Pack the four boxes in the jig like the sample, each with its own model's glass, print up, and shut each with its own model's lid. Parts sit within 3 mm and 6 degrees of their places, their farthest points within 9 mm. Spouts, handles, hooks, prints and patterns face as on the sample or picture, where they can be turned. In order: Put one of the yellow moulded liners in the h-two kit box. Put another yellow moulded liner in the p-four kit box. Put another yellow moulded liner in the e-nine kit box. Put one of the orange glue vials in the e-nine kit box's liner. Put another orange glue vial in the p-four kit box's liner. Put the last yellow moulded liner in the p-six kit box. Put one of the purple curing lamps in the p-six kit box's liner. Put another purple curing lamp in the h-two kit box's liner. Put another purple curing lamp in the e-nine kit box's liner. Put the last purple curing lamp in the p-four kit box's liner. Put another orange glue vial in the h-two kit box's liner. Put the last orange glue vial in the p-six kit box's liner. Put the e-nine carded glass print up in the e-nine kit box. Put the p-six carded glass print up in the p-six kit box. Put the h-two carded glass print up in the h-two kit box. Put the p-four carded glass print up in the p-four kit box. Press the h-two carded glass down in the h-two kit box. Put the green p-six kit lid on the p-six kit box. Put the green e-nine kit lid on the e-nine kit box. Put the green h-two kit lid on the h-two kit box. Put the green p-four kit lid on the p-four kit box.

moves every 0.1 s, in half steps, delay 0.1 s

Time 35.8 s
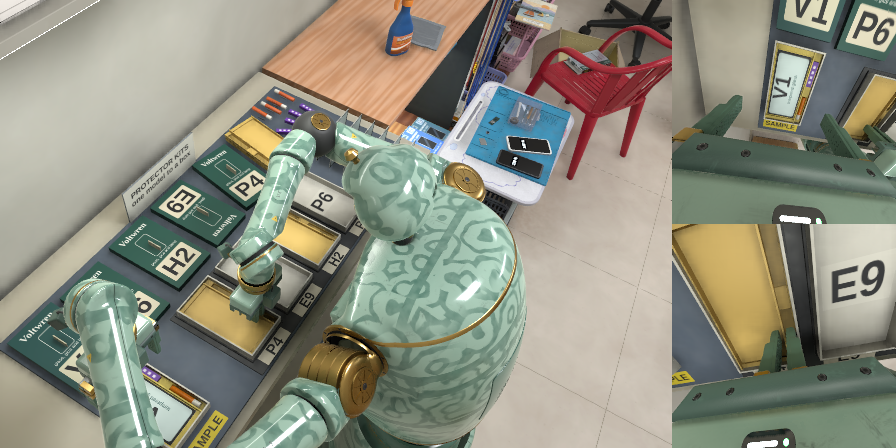C552 R487763395500600501549499587009e511699462 L440733346501600499551500586110e473702286

R499470504
R500460521
R499468557500502500500
R498480590500504500517
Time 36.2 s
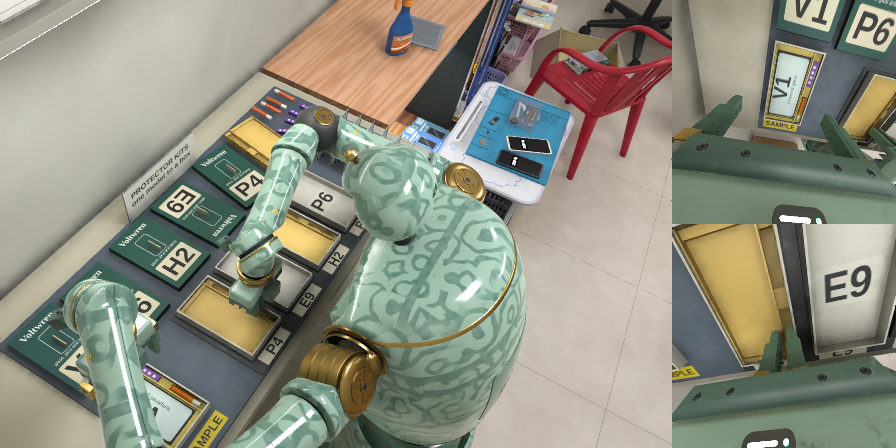C552 R487758397500600501549499587009e512696464 L440733346501600499551500586110e473702286

R497488602500506500500
R497490602500506500500
R497490602501506498500
R498490605501506498500
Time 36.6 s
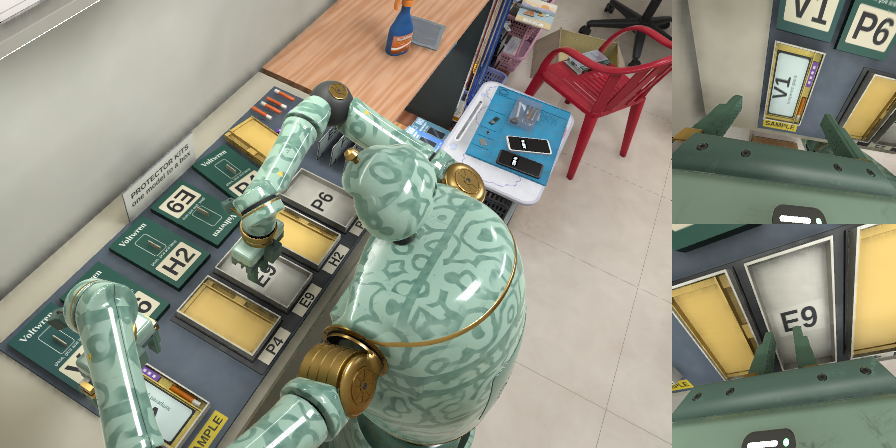C552 R486755417499600500552500586026e520694481 L440733346501600499551500586110e473702286

R498490605501506498500
R498488605
R496488604500504500500
R497490602500506500500
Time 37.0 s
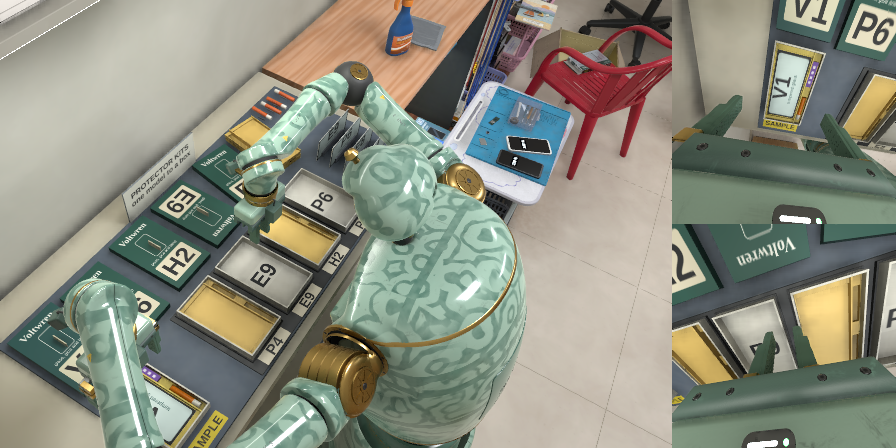C552 R486753440500600500555500584026e531692497 L440733346501600499551500586110e473702286

R499490604503506500500
R498488605503506500500
R496490604502506501500
R496492604500506500500
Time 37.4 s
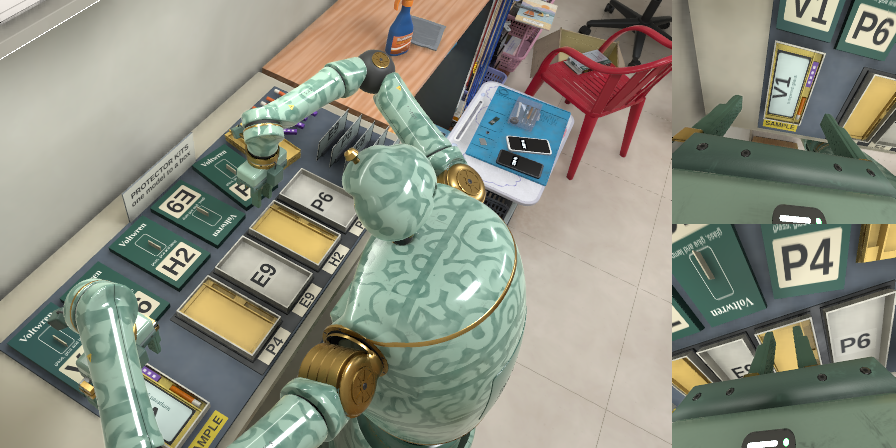C552 R485750463500600500559500581026e543692507 L440733346501600499551500586110e473702286

R496492604501506498500
R497498602503506500500
R497504597
R497508587501504498500
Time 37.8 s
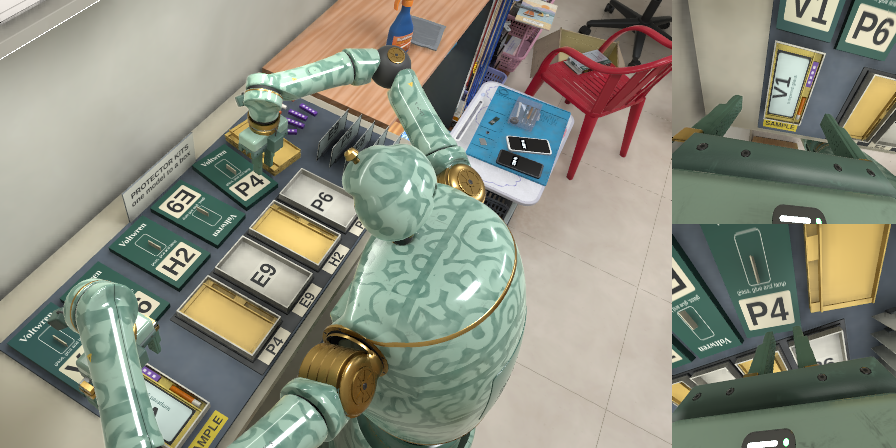C552 R484749486500600499562500578026e552693513 L440733346501600499551500586110e473702286

R499510570500504500500
R500510552502504501500
R500508534
R500504518
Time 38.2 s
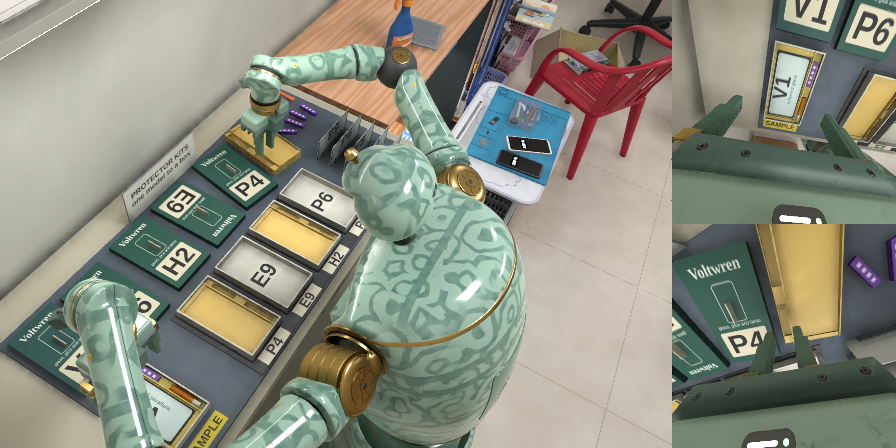C552 R484751502500600499564500577026e555695515 L440733346501600499551500586110e473702286

R499500507
hold
hold
hold
hold
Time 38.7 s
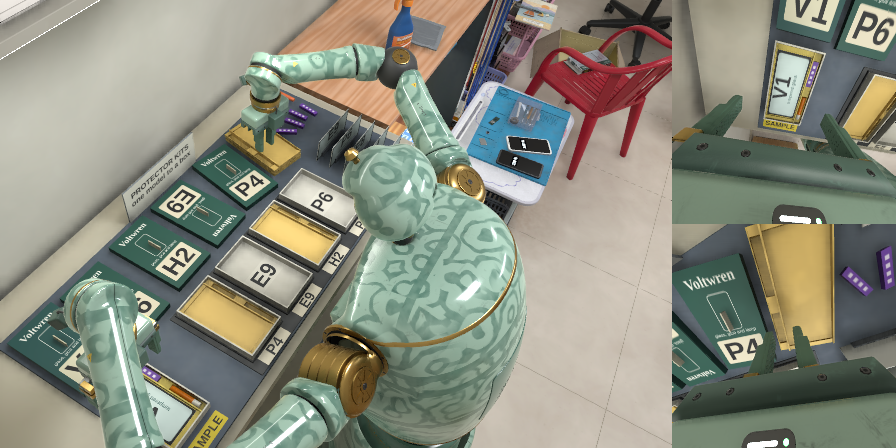C552 R484752505500600500564500576026e555695515 L440733346501600499551500586110e473702286

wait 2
R504512498500500500491
R508522496
R508524496
R507520495
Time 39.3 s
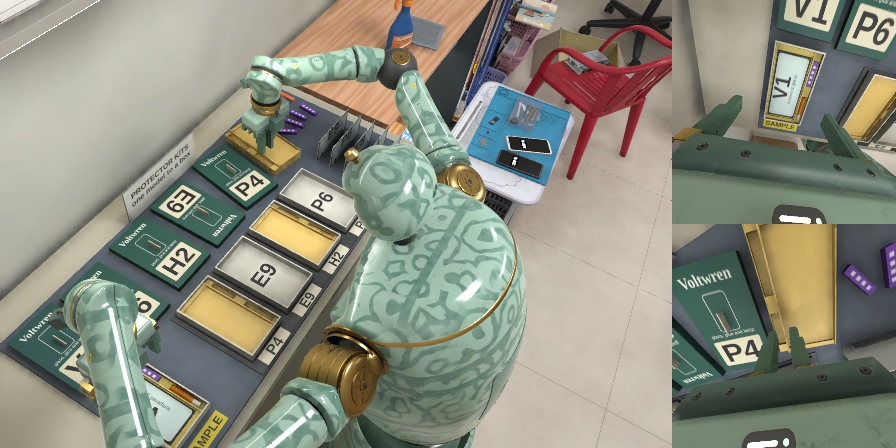C552 R484755504500600500564500576017e556696516 L440733346501600499551500586110e473702286

R504524495
R503528497
R501518498
R502506501
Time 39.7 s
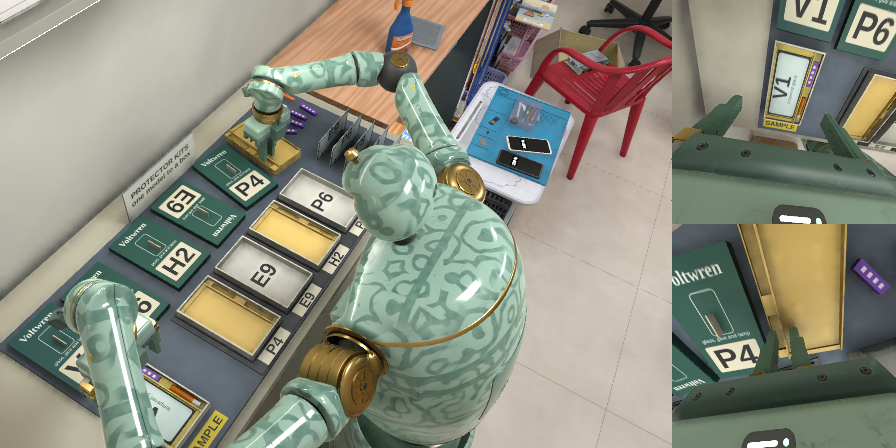C552 R485760504500600500564500576017e556699517 L440733346501600499551500586110e473702286

hold
hold
R500500500500500500483
hold
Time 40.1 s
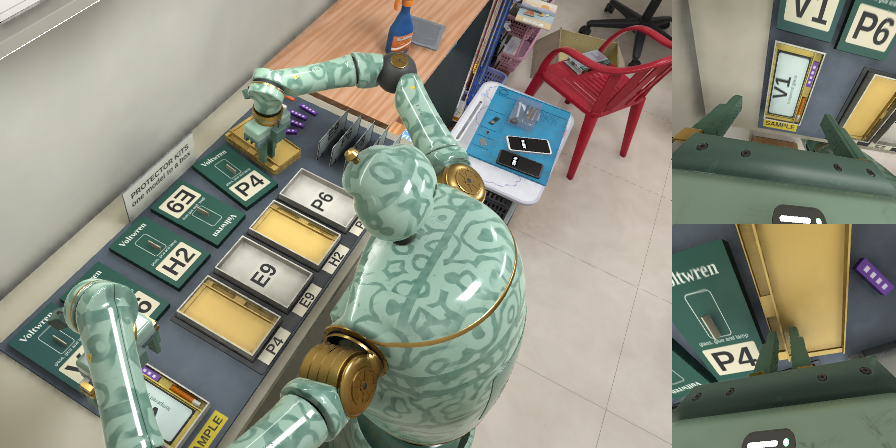C552 R485761504500600500564500576016e556700517 L440733346501600499551500586110e473702286

hold
hold
R501496498
R501480498
R501462496500502500500
